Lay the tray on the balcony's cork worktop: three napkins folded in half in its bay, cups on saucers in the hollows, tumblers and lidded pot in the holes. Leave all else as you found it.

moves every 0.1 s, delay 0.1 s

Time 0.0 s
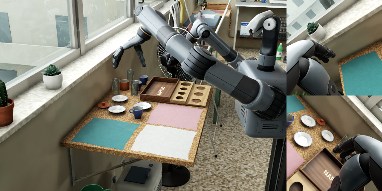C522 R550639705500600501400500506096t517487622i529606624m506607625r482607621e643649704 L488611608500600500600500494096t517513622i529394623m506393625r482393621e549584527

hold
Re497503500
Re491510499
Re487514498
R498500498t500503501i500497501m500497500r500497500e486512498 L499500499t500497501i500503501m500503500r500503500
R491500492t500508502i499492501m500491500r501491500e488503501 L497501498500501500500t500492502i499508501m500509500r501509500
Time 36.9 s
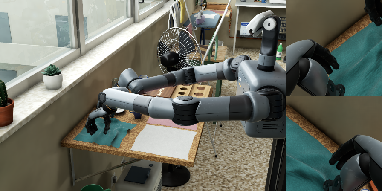C522 R460682633497600497402497521033t517522624i526572625m506572624r485571621e563648677 L454684592501600504595501469033t517478623i526429624m506428624r485428621e539624520

R512502497
R509502498
R504501499
hold
R500500500
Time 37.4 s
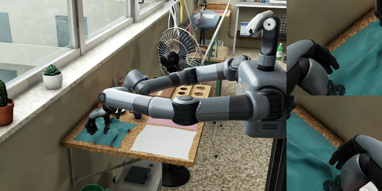C522 R465683632497600497402498521033t517522624i526572625m506572624r485571621e565649679 L454684592500600504595501469033t517478623i526429624m506428624r485428621e539624520

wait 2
R500502500 L500501500
R499504500 L500504500
R499506500 L500507500499500500500
R499507501 L500508500
R499507501 L499508501
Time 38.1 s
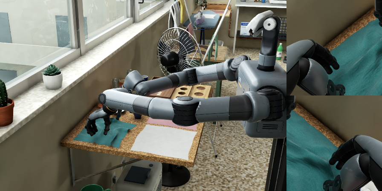C522 R464685632497600497402498521033t517522624i526572625m506572624r485571621e565650679 L454686592501600503595501469033t517478623i526429624m506428624r485428621e539625521

R498507500 L499508501
R498506500 L500508500
R499506500 L500507499
R500505500 L500505500
R500503500500501500500 L500503500
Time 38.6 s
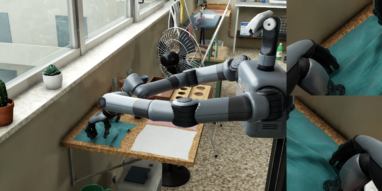C522 R463689632497600497402498521033t517522624i526572625m506572624r485571621e565651678 L454690592501600503595501469033t517478623i526429624m506428624r485428621e539627522

hold
R500500500
L500500500
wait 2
R500502500 L500502500
R500503500 L500503500
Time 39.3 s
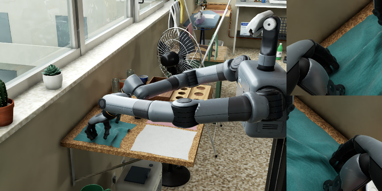C522 R463689632497600497402498521033t517522624i526572625m506572624r485571621e565652678 L454691593500600503595501469033t517478623i526429624m506428624r485428621e539627522

R500504500 L500504500
R500504500 L500504500
R501505500 L501505500
R500505500 L501504501
L500505500
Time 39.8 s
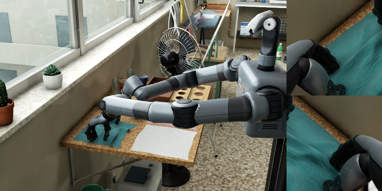C522 R463691632497600497402498521033t517522624i526572625m506572624r485571621e565652678 L454692592500600503595501469033t517478623i526429624m506428624r485428621e539628522

R500506500 L499506501
Rt500499500
Ri500499499 L500506500t500501501
Lt500502501
hold
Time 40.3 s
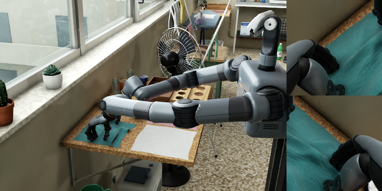C522 R463691632497600497402498521032t516523623i526571624m506572624r485571621e565652677 L454692593500600504595501469032t516477623i526429624m506428624r485428621e539628522

hold
Rt501498501i500500501
Rt501497501
R499506501500500499500 Lt501503500
R499506500499500498500 L499507500499500499500
R499506500 Lt501504500
Lt501504501
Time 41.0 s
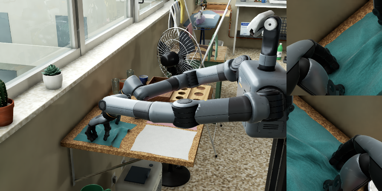C522 R463691632498600496402499522033t517522624i526571625m506572624r485571621e565652677 L454693593501600503595500469033t516478623i526429624m506428624r485428621e539629523

Ri500501500 L500506500500500500500m500500501
Lt501499500r500505500
Lt501494499i500503500m500501500r501506500
Rt500497501 Lt501493499i500504500m500502500
Rm500500501 Lt501494499i500503500m500501500
Lt501496500m500502500r500502500
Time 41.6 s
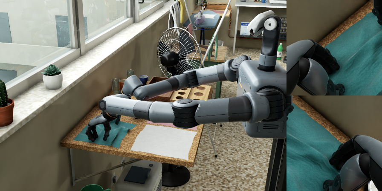C522 R463691632498600496402499521033t517522624i526572625m506572624r485571621e565652677 L454693593501600503595500469028t517474623i525432624m506429624r486433621e539628523

Rt500496500 Lt500499500
Rt500501500i500497500m500498500r500498500 Lt500498500
R500507500500500499500t500506500i499494500m500495500r500495500 Lt501489498i500505499m500505500r500501500
R500507500500500497500m500495500 Lt502477493i499512497m500508498
Ri499494500m500497500r500495500 Lt503469489i499516495m500512497r500501500
Rt500506499i499494499m500499499r500495500 Lt503477490i499514495m500512497r500503500
